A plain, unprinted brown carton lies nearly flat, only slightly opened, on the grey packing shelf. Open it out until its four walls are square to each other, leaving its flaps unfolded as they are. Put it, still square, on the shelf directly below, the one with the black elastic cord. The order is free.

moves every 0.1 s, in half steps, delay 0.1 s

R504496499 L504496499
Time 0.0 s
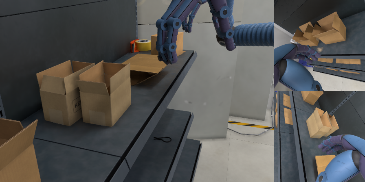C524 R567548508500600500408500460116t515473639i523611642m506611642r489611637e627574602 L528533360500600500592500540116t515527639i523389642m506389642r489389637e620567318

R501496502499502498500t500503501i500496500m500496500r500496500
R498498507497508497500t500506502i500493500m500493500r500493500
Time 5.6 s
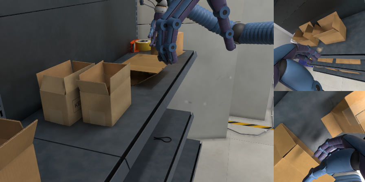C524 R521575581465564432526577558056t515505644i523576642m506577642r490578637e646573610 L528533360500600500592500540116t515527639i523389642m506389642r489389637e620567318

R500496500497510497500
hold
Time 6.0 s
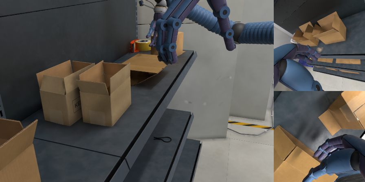C524 R520575581462563433531577555056t515505644i523576642m506577642r490578637e645573610 L528533360500600500592500540116t515527639i523389642m506389642r489389637e620567318

hold
R504510502t500499500i500499500m500499500r500499500
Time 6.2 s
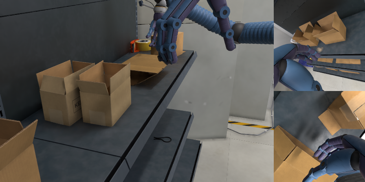C524 R520575581462563433532577555056t515505644i523576642m506577642r490578637e645573610 L528533360500600500592500540116t515527639i523389642m506389642r489389637e620567318

R504528505t500503500i500495500m500496500r500496500e510504502
R502554509m500495500r500495500e518512503
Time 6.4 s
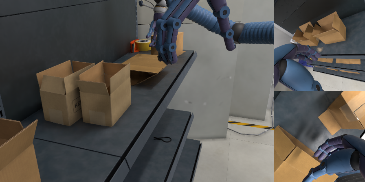C524 R520577582462563433532577555056t515505644i523576642m506577642r490577637e647574610 L528533360500600500592500540116t515527639i523389642m506389642r489389637e620567318

R502570509498500501500i500494500m500495500r500495500e520520502
R498572501497500503500t500504500i500494500m500495500r500495500
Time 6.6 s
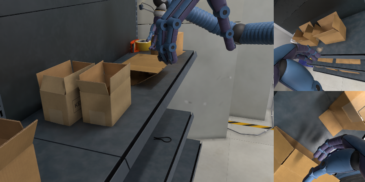C524 R520583583462563433532578555049t515508644i523572642m506573642r490573637e649576610 L528533360500600500592500540116t515527639i523389642m506389642r489389637e621567318

R494558487494500505500t500504500i500494500m500495500r500495500
R488538471488500508500t500505500i500494500m500495500r500495500
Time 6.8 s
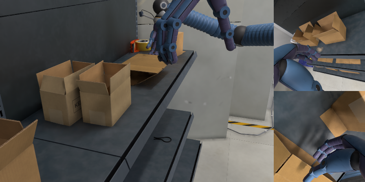C524 R520590583461562432531578554046t515509644i523569642m506571642r490571637e650577610 L528533360500600500592500540116t515527639i523389642m506389642r489389637e621567318

R485522458484500509500t500505500i500494500m500495500r500495500
R481510450485500510500t500505500i500494500m500495500r500495500
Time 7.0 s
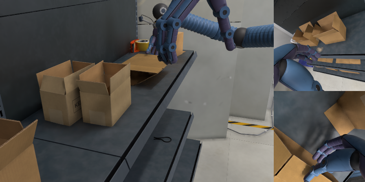C524 R518595579459557428528582549037t515514644i523564642m506567642r490567637e651581609 L528533360500600500592500540116t515527639i523389642m506389642r489389637e621567318

R479504447485500510500t499505500i500494500m500495500r500495500
R480500449484500509500t499500500i500494500m500495500r500495500
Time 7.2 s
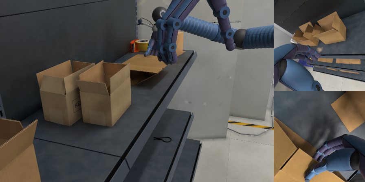C524 R515596573458552426525586545030t515517644i523560643m506563642r490564637e650582609 L528533360500600500592500540116t515527639i523389642m506389642r489389637e621567318

R481500450484502509500i500494500m500495500r500495500e493500498
R485500458487500509500t500498500i500494500m500495500r500495500
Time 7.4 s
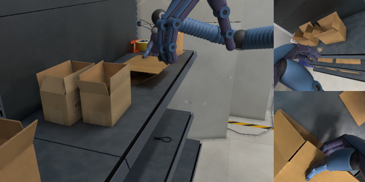C524 R512596567456546423523589539025t515518644i523556643m506560642r490560637e650582609 L528533360500600500592500540116t515527639i523389642m506389642r489389637e621567318

R490498469488500508500i500494500m500495500r500495500
R496494483i500494500m500495500r500495500
